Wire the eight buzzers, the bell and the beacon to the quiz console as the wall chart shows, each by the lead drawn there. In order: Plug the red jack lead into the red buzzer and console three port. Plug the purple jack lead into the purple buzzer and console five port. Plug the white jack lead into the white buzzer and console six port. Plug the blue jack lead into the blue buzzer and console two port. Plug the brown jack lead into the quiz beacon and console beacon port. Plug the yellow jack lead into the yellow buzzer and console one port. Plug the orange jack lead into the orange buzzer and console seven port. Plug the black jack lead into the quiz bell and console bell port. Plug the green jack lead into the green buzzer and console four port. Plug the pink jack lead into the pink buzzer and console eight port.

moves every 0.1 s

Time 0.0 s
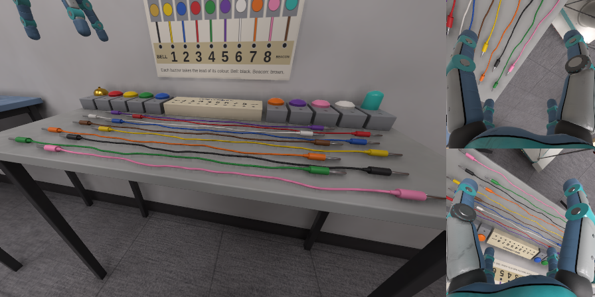C530 R516459296501600500409500541126t500427623i572500623m500572623r428500623e575435265 L434491328500600501591500459126t500573623i573500623m500427623r427500623e372458297 E525530

R500499499 L500499499
R500496499 L500496499
R499490499e497499503 L500490499e500494500
R499481498e496495504 L499482499e500487500
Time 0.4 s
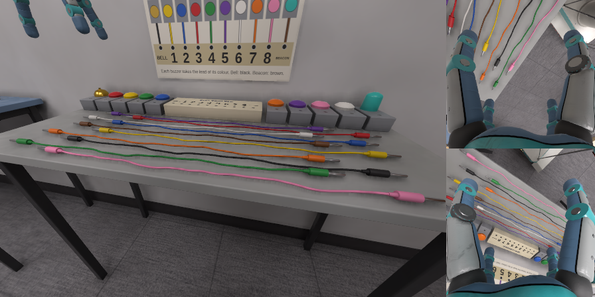C530 R515459296500600500409500541126t500427623i572500623m500572623r428500623e574436265 L434490328500600501591500459126t500573623i573500623m500427623r427500623e372459298 E525530

R499475498e496486501 L499475499e500483501
R500473499e497479498 L500473499e502483502
R500477500e498480498 L500476499e501484502
R500478500e499480498 L500478500e501483501
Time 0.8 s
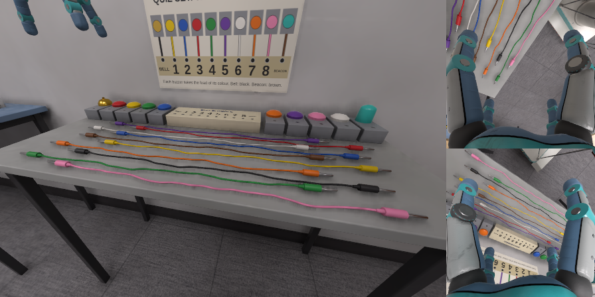C530 R516458296500600500409500541126t500427623i572500623m500572623r428500623e572438265 L434489328500600501591500459126t500573623i573500623m500427623r427500623e372461299 E525530

R500479499e499480498 L500478500e501483501
R500480499e499481498 L500480499e501484501
R500482499e500483499 L500482499e500486500
R499482500e500483500 L500482500e500485501
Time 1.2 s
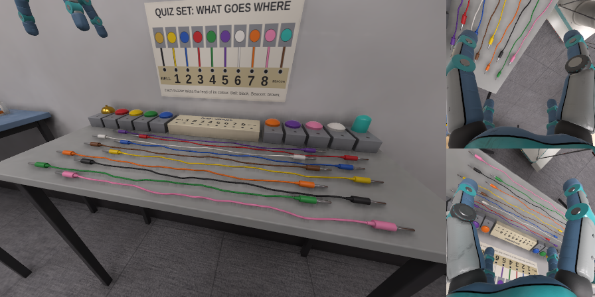C530 R516458296500600500409500541126t500427623i572500623m500572623r428500623e572438264 L434490329500600501591500459126t500573623i573500623m500427623r427500623e373463299 E525530

R499485500e501484500 L500484500e499483499
R500491499e502489500 L500491499e499488499
Re501497501
hold
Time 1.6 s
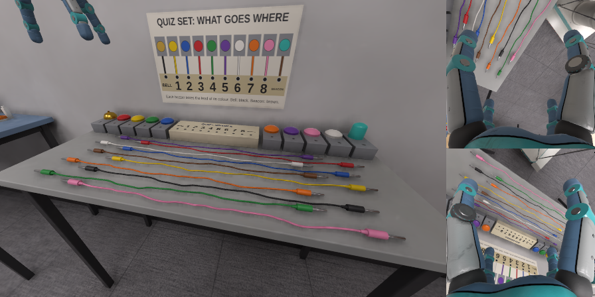C530 R516461296501600500409500541126t500427623i572500623m500572623r428500623e573439264 L434492329500600500591500459126t500573623i573500623m500427623r427500623e373463299 E525530

hold
hold
hold
B500500502
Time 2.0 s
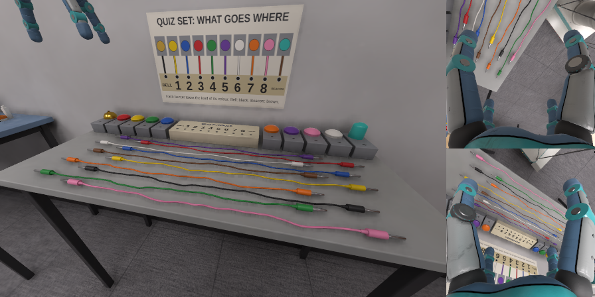C530 R516460296501600500409500541126t500427623i572500623m500572623r428500623e573439264 L434492329500600500591500459126t500573623i573500623m500427623r427500623e373463299 E525530

R500498500 B500500508
B500500518
B500500527
R498498498 L498498498 B500501534
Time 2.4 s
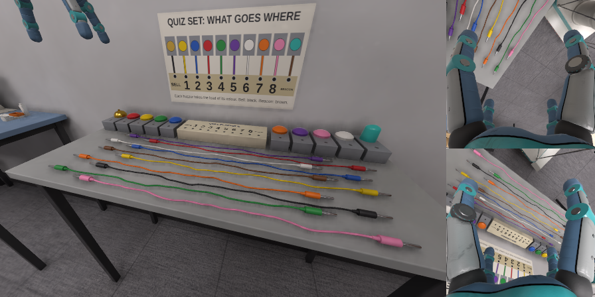C530 R516460296500600500409500541126t500427623i572500623m500572623r428500623e573439264 L434492329500600500591500459126t500573623i573500623m500427623r427500623e374463301 E525530

B500502540
L499499500 B500503548
R499499500 B500505554
B501506559
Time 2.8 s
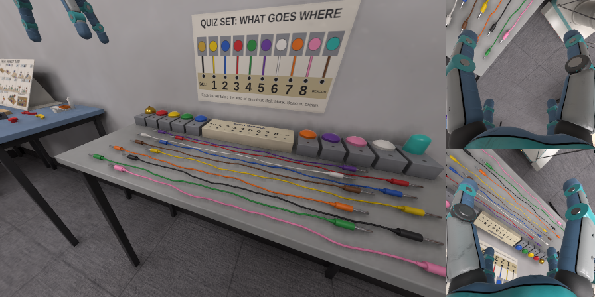C530 R516460296500600500409500541126t500427623i572500623m500572623r428500623e573439263 L434492329500600501591500459126t500573623i573500623m500427623r427500623e374463301 E525530

B500508564
B500510568
L499499499 B501512572
R499499500 B500515574
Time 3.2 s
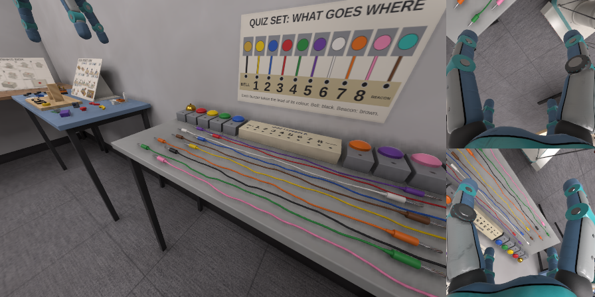C530 R515460296501600500409500541126t500427623i572500623m500572623r428500623e573439262 L434492328500600501591500459126t500573623i573500623m500427623r427500623e375463302 E525530

B500517575
B500519578
B502522580
B502525581
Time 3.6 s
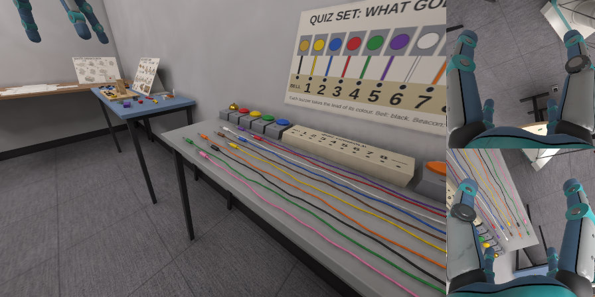C530 R515460296500600500409500541126t500427623i572500623m500572623r428500623e574439261 L434492328500600500591500459126t500573623i573500623m500427623r427500623e375463303 E525530

B504527580
B505530573
B506532572
B506534561
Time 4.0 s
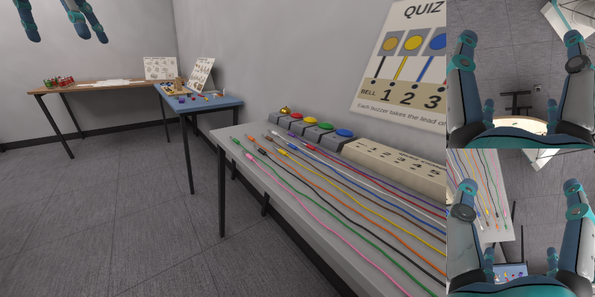C530 R515460296501600500409500541126t500427623i572500623m500572623r428500623e573439262 L434492328500600501591500459126t500573623i573500623m500427623r427500623e375462302 E525530

B505537553
L501498500 B504539549
B504541543
B504543537
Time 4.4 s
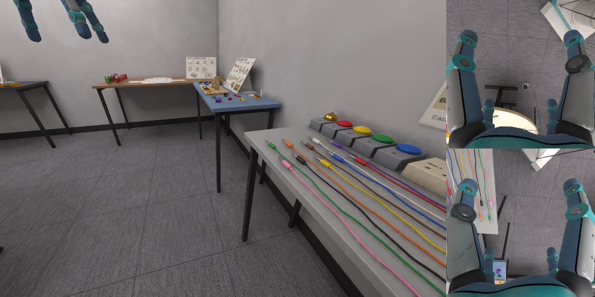C530 R515460296501600500409500541126t500427623i572500623m500572623r428500623e573439263 L434492329500600501591500459126t500573623i573500623m500427623r427500623e374463301 E525530

B503545531
L500499500 B502547526
B502548519
B501549516
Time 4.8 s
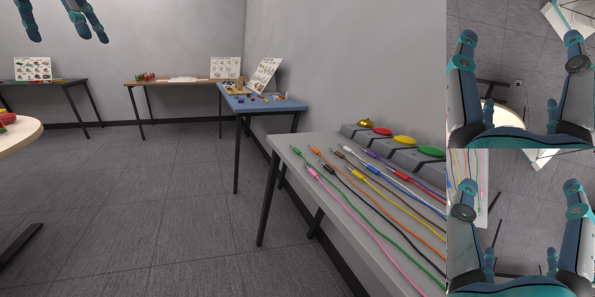C530 R515460296500600500409500541126t500427623i572500623m500572623r428500623e573439263 L434492329500600501591500459126t500573623i573500623m500427623r427500623e373463300 E525530

L500499500 B500550507
B499551504
B499551505
B505551504
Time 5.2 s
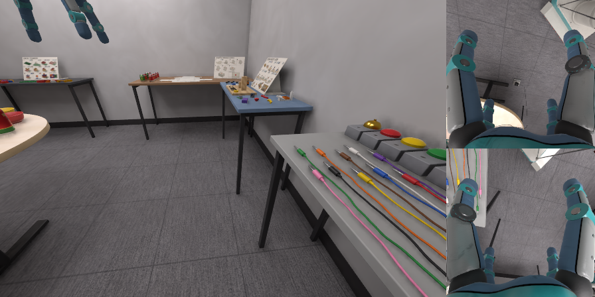C530 R515460296500600500409500541126t500427623i572500623m500572623r428500623e572439263 L434492329500600500591500459126t500573623i573500623m500427623r427500623e373463300 E525530

B518552500
L501500503 B533551486
B544550481
R504501504 B550548479
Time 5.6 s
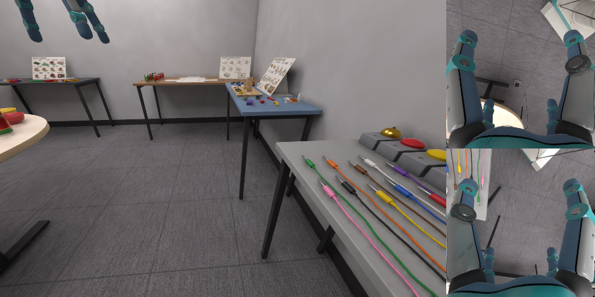C530 R515460296500600500409500541126t500427623i572500623m500572623r428500623e571439261 L434492329500600500591500459126t500573623i573500623m500427623r427500623e371463296 E525530

B553548478
B550547478
B543546478
B531546477
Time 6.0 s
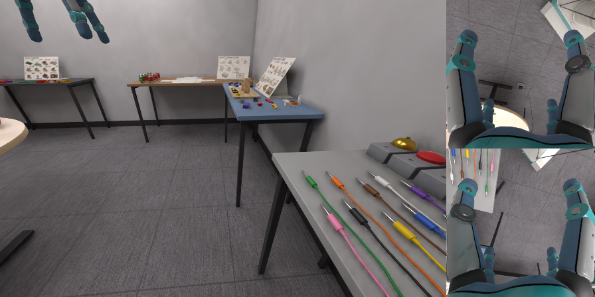C530 R516460296500600500409500541126t500427623i572500623m500572623r428500623e571439262 L434492329500600500591500459126t500573623i573500623m500427623r427500623e372463297 E525530

B516546476
L498497495 B505546473
B500546466
B498544469
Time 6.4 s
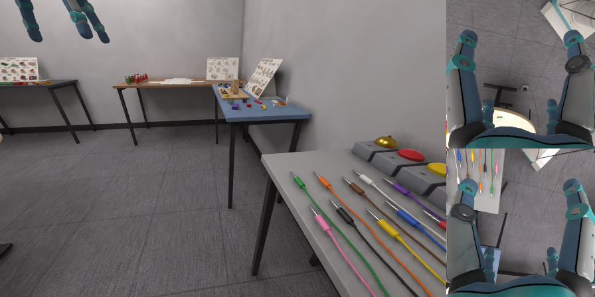C530 R515460296501600500409500541126t500427623i572500623m500572623r428500623e572439266 L434492329500600501591500459126t500573623i573500623m500427623r427500623e372463298 E525530

R502500502 B497544472
B497543467
B497541464
B497539456
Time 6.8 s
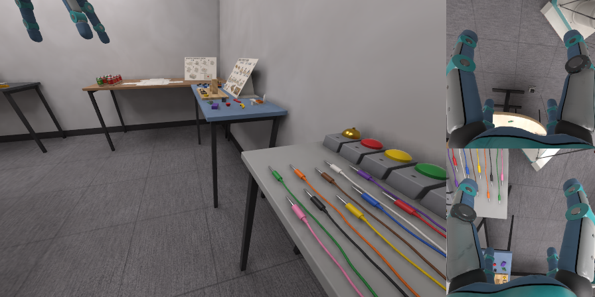C530 R516460296501600500409500541126t500427623i572500623m500572623r428500623e572439266 L434492329500600501591500459126t500573623i573500623m500427623r427500623e372463297 E525530

R501499500 L501499500 B497538443
L502499500 B497537438
B497534438
B497531436
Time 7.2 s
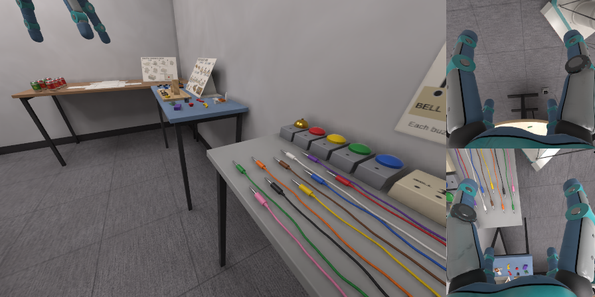C530 R516460296500600500409500541126t500427623i572500623m500572623r428500623e572439267 L434492329500600501591500459126t500573623i573500623m500427623r427500623e371463297 E525530

R500499500 B498529432
B498526428
B499524426
B500522429
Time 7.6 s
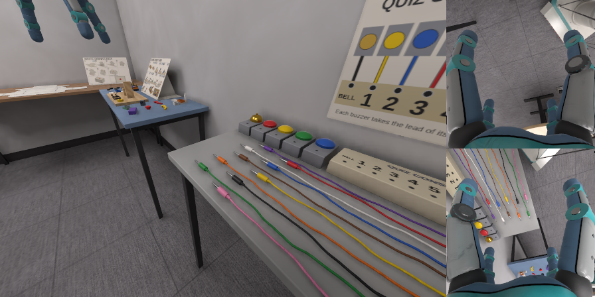C530 R516460296500600500409500541126t500427623i572500623m500572623r428500623e572439267 L434492329500600501591500459126t500573623i573500623m500427623r427500623e371463297 E525530

L500499499 B501519429
R501499500 B501517429
B501516431
B502513438
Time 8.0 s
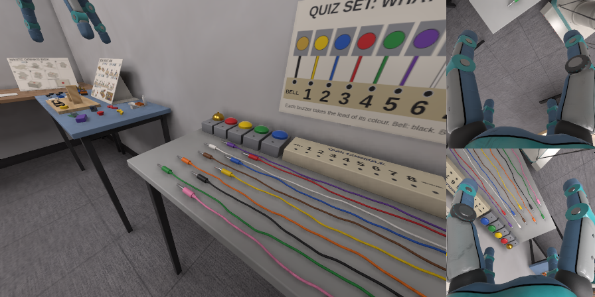C530 R516460296500600500409500541126t500427623i572500623m500572623r428500623e572439266 L435492329500600500591500459126t500573623i573500623m500427623r427500623e371463297 E525530

B503511447
B503510452
L500499500 B503509457
B504507468
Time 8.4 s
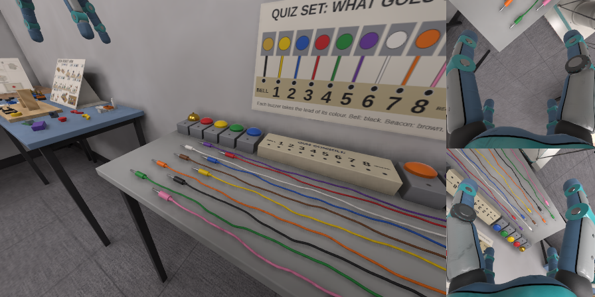C530 R516460296500600500409500541126t500427623i572500623m500572623r428500623e572439265 L435492329500600500591500459126t500573623i573500623m500427623r427500623e372463298 E525530

B504506478
L499499499 B503505486
hold
R498498497 L498498497
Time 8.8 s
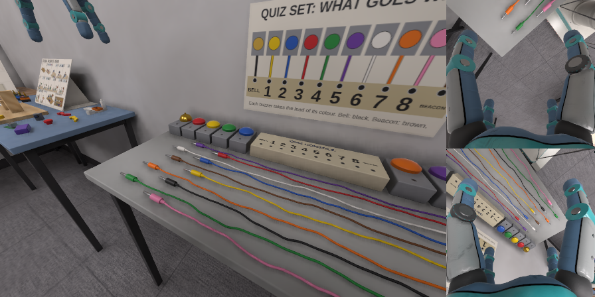C530 R516460296500600500409500541126t500427623i572500623m500572623r428500623e573439264 L434492329500600500591500459126t500573623i573500623m500427623r427500623e373463299 E525530

hold
hold
hold
hold
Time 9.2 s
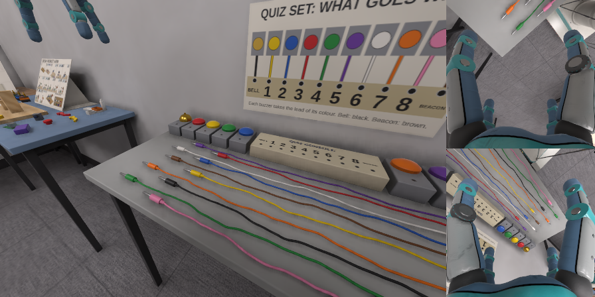C530 R516460296500600500409500541126t500427623i572500623m500572623r428500623e572439264 L434492329500600500591500459126t500573623i573500623m500427623r427500623e373463299 E525530

hold
hold
hold
B500500500
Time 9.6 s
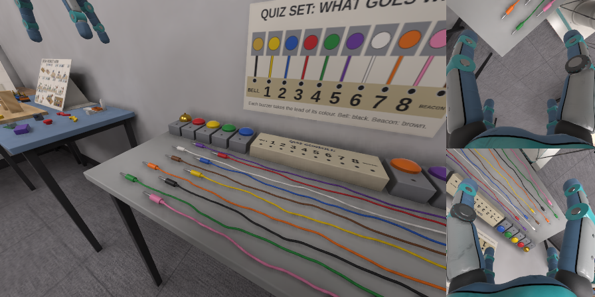C530 R516460296500600500409500541126t500427623i572500623m500572623r428500623e573439264 L434492329500600500591500459126t500573623i573500623m500427623r427500623e373463299 E525530

E488502
E462507
E433513
E414516
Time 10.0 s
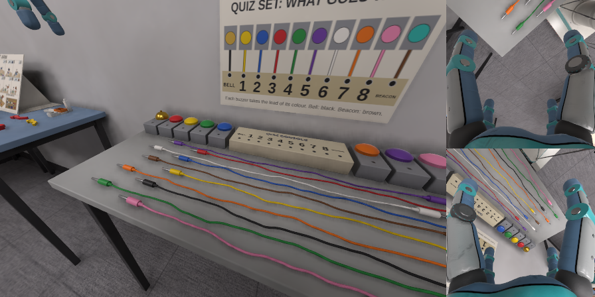C532 R504459298500600500403500525126t500427623i572500623m500572623r428500623e565438276 L418491316500600501597500475126t500573623i573500623m500427623r427500623e362462276 E515532

E416516
E441511
hold
hold
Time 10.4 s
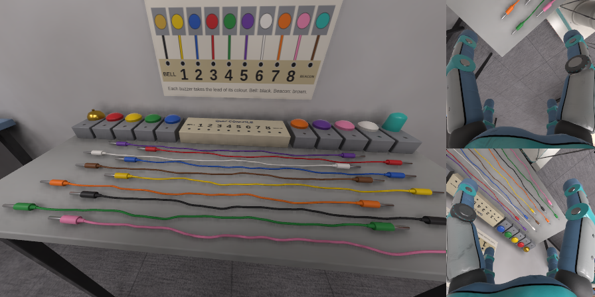C535 R487458297500600500400500500126t500427623i572500623m500572623r428500623e551437291 L399490293500600500600500500126t500573623i573500623m500427623r427500623e355461241 E500535

hold
hold
hold
hold
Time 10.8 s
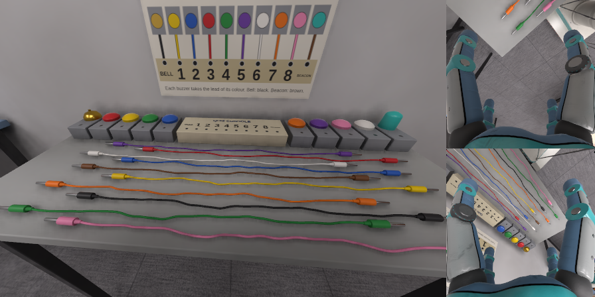C535 R486458297500600500400500499126t500427623i572500623m500572623r428500623e551437292 L398490293500600500600500501126t500573623i573500623m500427623r427500623e355461240 E500535

hold
L501499499
L503500500500500498500
L507501501500501496500
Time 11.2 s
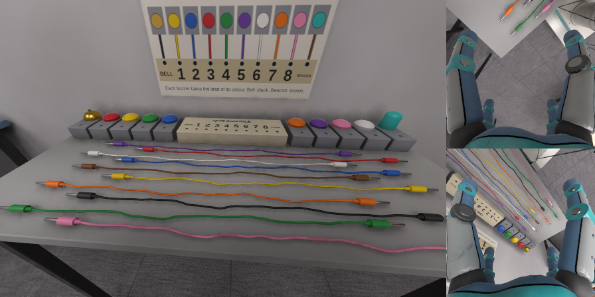C535 R486458297500600500400500499126t500427623i572500623m500572623r428500623e551437292 L399490293502600500600498501126t500573623i573500623m500427623r427500623e355461240 E500535

L512502503500502493500e501501503
L517504504500502491500e501500503
L521504504500502489500e501502504
L525504505500502486500e501503504
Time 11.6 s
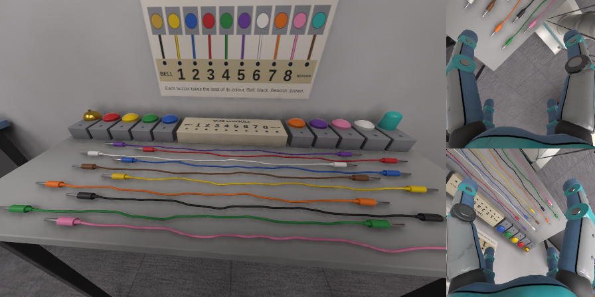C535 R486459297500600500400500499126t500427623i572500623m500572623r428500623e551437292 L408493295516599500599484497126t500573623i573500623m500427623r427500623e355462242 E500535

L529504506499502484500e501505506
L533502506499502482500e502506508
L536500507499501479500e501507506
L538498508499499477500e501506505
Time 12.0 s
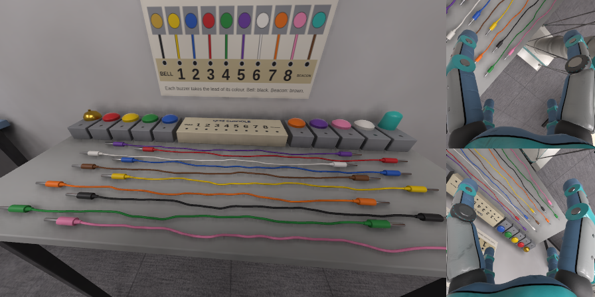C535 R486458297500600500400500499126t500427623i572500623m500572623r428500623e551437292 L423494298543590498590457496126t500573623i573500623m500427623r427500623e356465245 E500535

L541495509499498475500e503506508
L542492511498497475500e503507509
L542488514497495474500e504507511
L541485517496492472500e504507512
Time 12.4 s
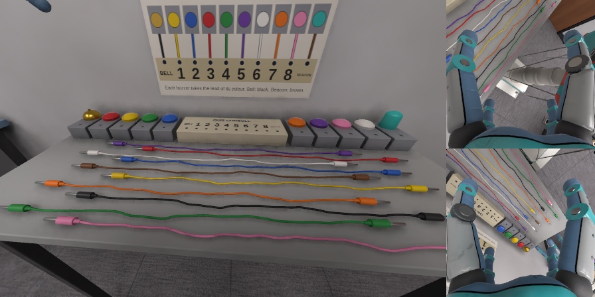C535 R486458297500600500400500499126t500427623i572500623m500572623r428500623e551437292 L442489304574567499567426503126t500573623i573500623m500427623r427500623e357468249 E500535

L538483520496490472500e504507511
L534483523495488473500e504509510
L530483529493485473500e506509513
L526485534491482474500e507508514
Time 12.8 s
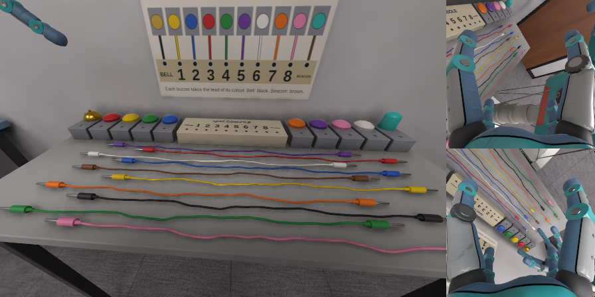C535 R486459297500600500400500499126t500427623i572500623m500572623r428500623e551437292 L457482316594533511530407520126t500573623i573500623m500427623r427500623e360471254 E500535

L520489539490479476500e508509515
L513494543489477479500e508507514
L507503545487475482500e508508513
L502511547486473485500e509507514
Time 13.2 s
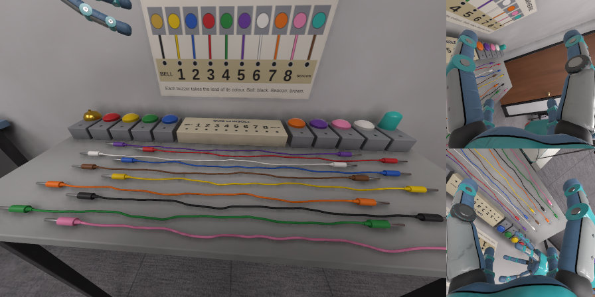C535 R486459297500600500400500499126t500427623i572500623m500572623r428500623e551437292 L461481336591509540491409541126t500573623i573500623m500427623r427500623e363475261 E500535

L496521546484472488500e509506514
L491530545482471491500
L488537540481471495500
L487544535480470499500e514502518
